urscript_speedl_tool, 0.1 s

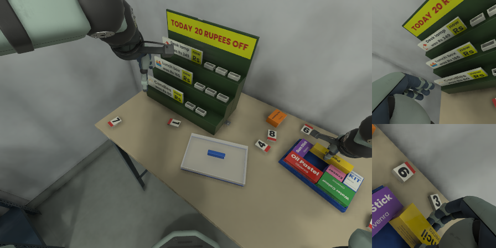R 483 517 277, 2 100 -3, 76 1 65, 25, tips 12 19 105, 20 57 105, 6 57 105, -9 35 48. L -107 288 392, 0 100 0, 4 0 -100, 81, tips 13 10 103, 18 -89 104, 3 -89 105, -11 -90 102. Base. Camera 567, 0 79 62, 100 0 0

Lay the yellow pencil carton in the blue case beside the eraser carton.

speedl(in_tool([0.001, -0.008, 0.046, 0.00, 0.00, 0.00]), a=5) # right
rq_move(223) # right
set_thumb([0.000, 0.000, 0.000]) # right
set_index([0.000, 0.000, 0.000]) # right
set_middle([0.000, 0.000, 0.000]) # right
set_ring([0.000, 0.000, 0.000]) # right
speedl(in_tool([0.000, 0.000, 0.000, 0.00, 0.00, 0.00]), a=5) # left
rq_move(0) # left
set_thumb([0.000, 0.000, 0.000]) # left
set_index([0.000, 0.000, 0.000]) # left
set_middle([0.000, 0.000, 0.000]) # left
set_ring([0.000, 0.000, 0.000]) # left
set_base([0.000, 0.000, 0.00])
